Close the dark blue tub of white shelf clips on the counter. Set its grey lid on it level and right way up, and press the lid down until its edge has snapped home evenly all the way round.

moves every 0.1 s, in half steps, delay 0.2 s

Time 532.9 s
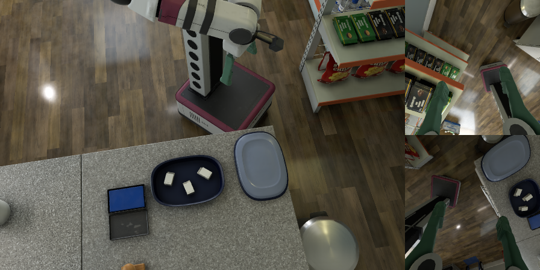C566 R516689380500600500441500420100e459618381 L659712452500600500440500420100e610673485

hold
R500506500e500506500 L500506500
R500520500e500520500 L500520500e500520500
R500534500e500534500 L500534500e500534500
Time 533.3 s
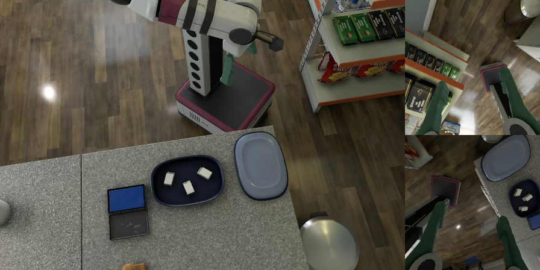C566 R516690380500600500441500420100e459619381 L659712451500600500440500420100e610673485

R500538500e500538500 L500538500e500540500
R502532501e500534500 L500532500e500534500
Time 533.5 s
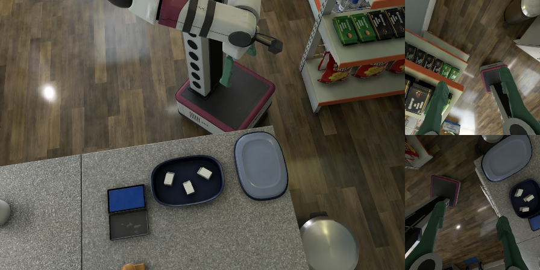C566 R516695380500600500441500420100e459623381 L658717452500600500440500420100e610677485

R502518501e500520500 L500520500e500520500
hold
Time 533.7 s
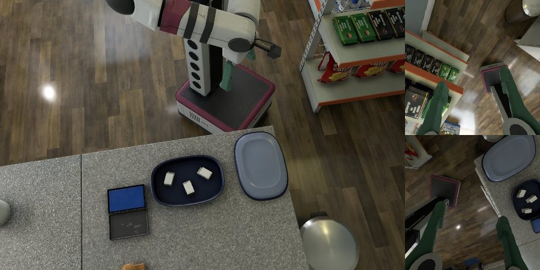C566 R516697380500600500441500420100e459627381 L658720451500600500440500420100e610681485

hold
hold
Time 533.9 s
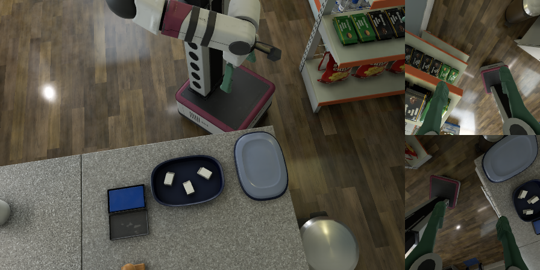C566 R516698380500600500441500420100e459627381 L659721451500600500440500420100e610682485

hold
L500500500
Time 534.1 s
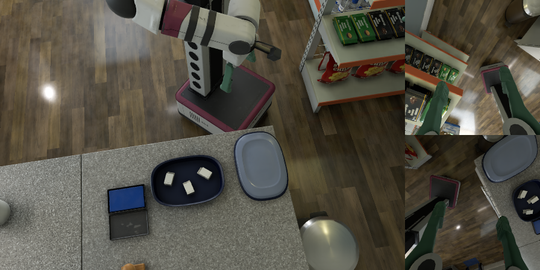C566 R516698380500600500441500420100e459627381 L658721451500600500440500420100e610682485

R502502501501502498500
R511502506505506493500
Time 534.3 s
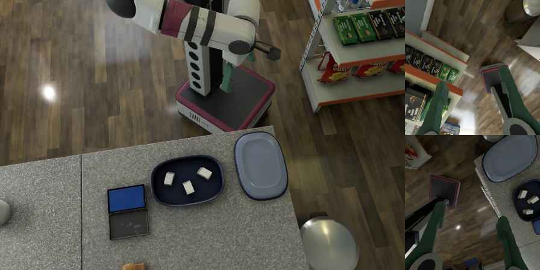C566 R516698380501600500440500420100e459628381 L659721451500600500440500420100e610682485

R527504514509516486500
R546506521515528476500
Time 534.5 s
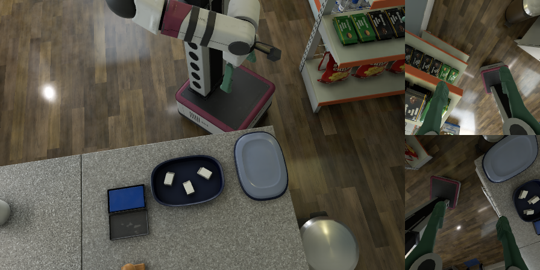C566 R517698380502600502439503421100e459627381 L659721451500600500440500420100e610682485

R565504525523540466500
R582496527533552456500
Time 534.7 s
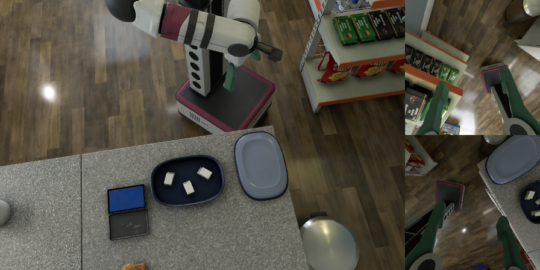C566 R522699383512599506432513428100e458632380 L659721452500600500440500420100e610682485

R598484529543562450500
R607468521555572447500
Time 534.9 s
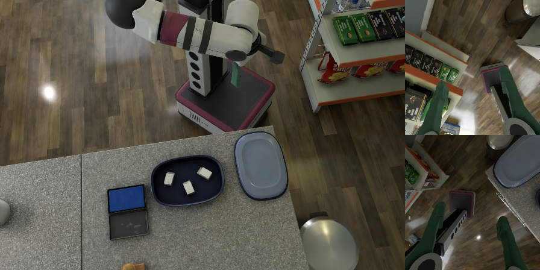C566 R531698386529595514423532445100e456636380 L658721451500600500440500420100e610682485

R612450506569582444500
R609434486585588441500
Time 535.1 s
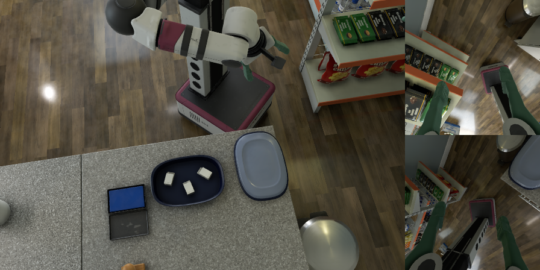C566 R542695388551583522420555475100e455645381 L659721451500600500440500420100e610682485

R597422460598592440500
R576418431609594439500
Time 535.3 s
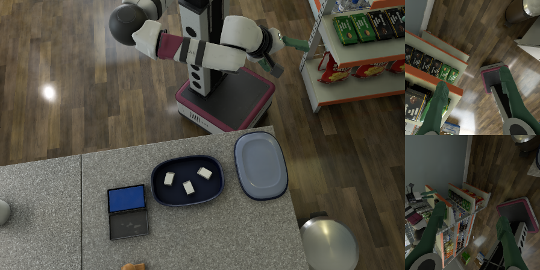C566 R554688387574562524433572520100e454655383 L659721451500600500440500420100e610682485

R550424403618592436500
R520440378622590431500
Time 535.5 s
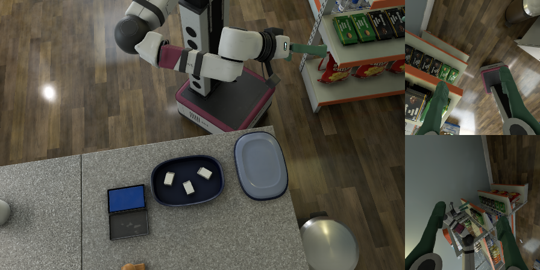C566 R563679380592536514464565567100e454666386 L659721451500600500440500420100e610682485

R493464359617586429500
R469490355606580430500
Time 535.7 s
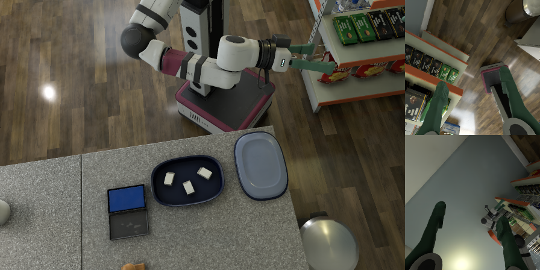C566 R566672367599510492504530595100e455677391 L658721451500600500440500420100e610682485

R449518365594576432500
R434548381589574436500
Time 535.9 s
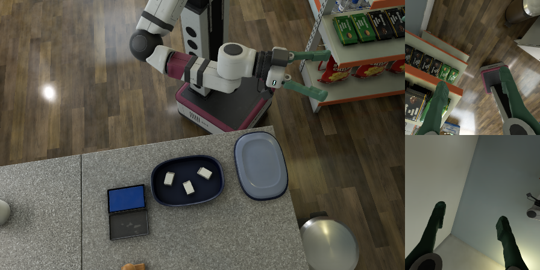C566 R563671352593494464535485592100e459688397 L658721451500600500440500420100e610682485

R426572404584570439500
R424590428578568441500
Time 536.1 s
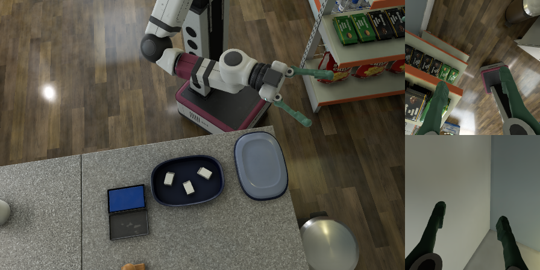C566 R556675338577491437549447569100e464696403 L659721451500600500440500420100e610682485

R430604454573564445500
R438610478564558451500
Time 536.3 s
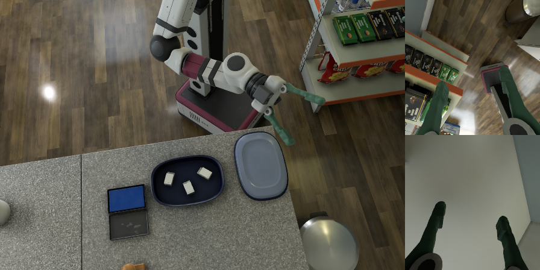C566 R548685330558497418547420536100e469702408 L659721451500600500440500420100e610682485

R448606496555552458500
R458598510548544466500
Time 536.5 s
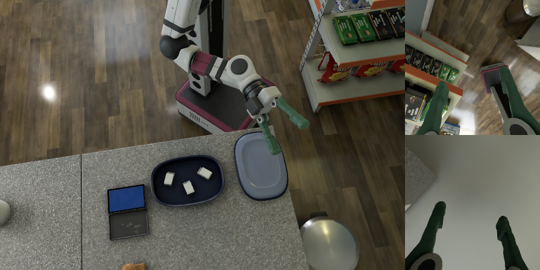C566 R541697327540510409535407505100e474707414 L658721451500600500440500420100e610682485

R470582519541536474500
R478564520533530480500
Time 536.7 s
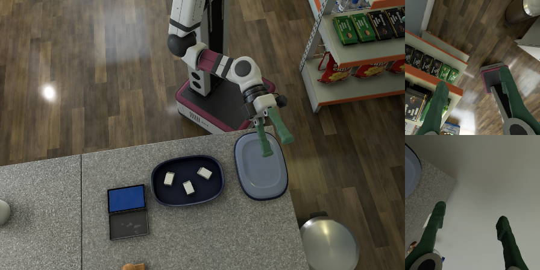C566 R537708328526523406521404483100e479710419 L659721451500600500440500420100e610682485

R486546516522522487500
R492526510513512494500
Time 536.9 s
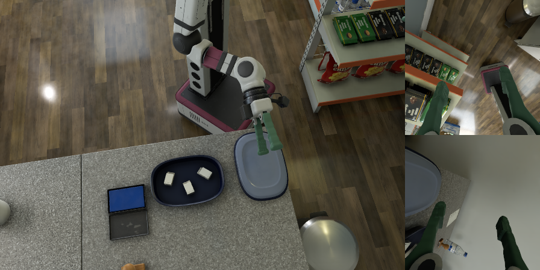C566 R534715331518533407511406469100e482712421 L659721451500600500440500420100e610682485

R497510503505504498500
hold
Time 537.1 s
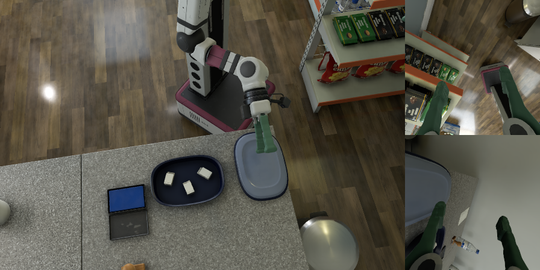C566 R533718332514537408506407463100e483712423 L659721451500600500440500420100e610682485

hold
hold
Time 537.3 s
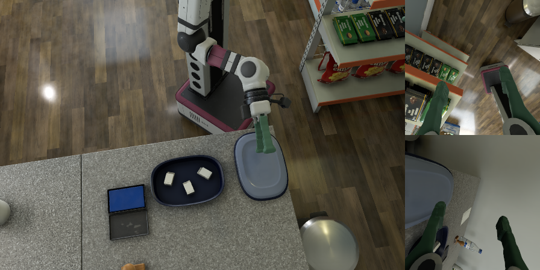C566 R533719332514537408506407463100e483713423 L658721451500600500440500420100e610682485

R500510500500500500460
R499522502500500500460
R499526502500500500460
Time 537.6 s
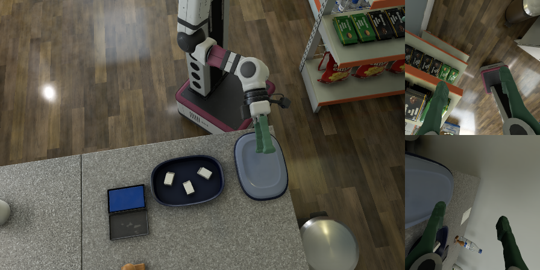C566 R533719332514537408506407463100e483713423 L658721451500600500440500420100e610682485

R500526500
R500526500
